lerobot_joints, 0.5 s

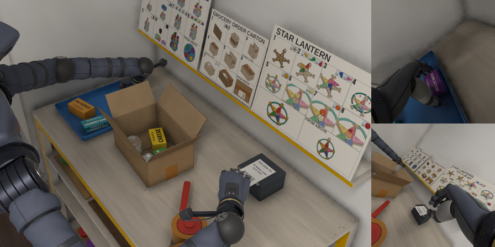R joints 20 58 -5 92 119 -56 -58, 563 -325 1062, 39 51 -77, 47 61 64, 11, tips 15 34 124, 21 60 126, 4 60 125, -13 60 122, -28 62 110. L joints 66 33 -71 43 37 -91 110, 637 471 848, 0 0 -100, 15 -99 0, 83, tips 15 3 125, 21 -96 125, 4 -96 126, -13 -97 121, -27 -95 107. Torso joints 719. Base. Camera 29 -1054 1993, 38 68 -62, 88 -48 0
{"right_j1.pos": 20.4, "right_j2.pos": 57.7, "right_j3.pos": -4.5, "right_j4.pos": 92.3, "right_j5.pos": 119.1, "right_j6.pos": -56.2, "right_j7.pos": -57.8, "right_grip.pos": 11, "right_thumb_x.pos": 15.4, "right_thumb_y.pos": 33.9, "right_thumb_z.pos": 124.4, "right_index_x.pos": 21.1, "right_index_y.pos": 59.6, "right_index_z.pos": 125.7, "right_middle_x.pos": 4.4, "right_middle_y.pos": 59.5, "right_middle_z.pos": 124.9, "right_ring_x.pos": -12.8, "right_ring_y.pos": 60.1, "right_ring_z.pos": 121.8, "right_little_x.pos": -28.0, "right_little_y.pos": 62.2, "right_little_z.pos": 109.5, "left_j1.pos": 65.8, "left_j2.pos": 33.0, "left_j3.pos": -70.6, "left_j4.pos": 42.8, "left_j5.pos": 37.0, "left_j6.pos": -90.9, "left_j7.pos": 109.7, "left_grip.pos": 87, "left_thumb_x.pos": 15.2, "left_thumb_y.pos": 2.6, "left_thumb_z.pos": 124.5, "left_index_x.pos": 21.1, "left_index_y.pos": -95.8, "left_index_z.pos": 125.1, "left_middle_x.pos": 4.0, "left_middle_y.pos": -95.8, "left_middle_z.pos": 125.5, "left_ring_x.pos": -12.5, "left_ring_y.pos": -96.7, "left_ring_z.pos": 121.4, "left_little_x.pos": -27.2, "left_little_y.pos": -94.7, "left_little_z.pos": 107.1, "t1.pos": 718.9, "forward.pos": 0.0, "left.pos": 0.0, "turn_left.pos": 0.0}

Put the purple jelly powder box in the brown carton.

{"right_j1.pos": 20.4, "right_j2.pos": 57.7, "right_j3.pos": -4.5, "right_j4.pos": 92.3, "right_j5.pos": 119.1, "right_j6.pos": -56.2, "right_j7.pos": -57.8, "right_grip.pos": 11, "right_thumb_x.pos": 15.6, "right_thumb_y.pos": 33.7, "right_thumb_z.pos": 124.4, "right_index_x.pos": 21.1, "right_index_y.pos": 59.7, "right_index_z.pos": 125.7, "right_middle_x.pos": 4.4, "right_middle_y.pos": 59.7, "right_middle_z.pos": 125.0, "right_ring_x.pos": -12.8, "right_ring_y.pos": 60.0, "right_ring_z.pos": 121.8, "right_little_x.pos": -28.0, "right_little_y.pos": 62.2, "right_little_z.pos": 109.5, "left_j1.pos": 65.8, "left_j2.pos": 33.1, "left_j3.pos": -70.6, "left_j4.pos": 42.9, "left_j5.pos": 37.0, "left_j6.pos": -91.0, "left_j7.pos": 109.7, "left_grip.pos": 71, "left_thumb_x.pos": 15.4, "left_thumb_y.pos": -4.8, "left_thumb_z.pos": 124.6, "left_index_x.pos": 21.1, "left_index_y.pos": -85.5, "left_index_z.pos": 125.1, "left_middle_x.pos": 4.1, "left_middle_y.pos": -87.2, "left_middle_z.pos": 125.5, "left_ring_x.pos": -12.5, "left_ring_y.pos": -87.4, "left_ring_z.pos": 121.4, "left_little_x.pos": -27.1, "left_little_y.pos": -84.8, "left_little_z.pos": 109.4, "t1.pos": 718.9, "forward.pos": 0.0, "left.pos": 0.0, "turn_left.pos": 0.0}
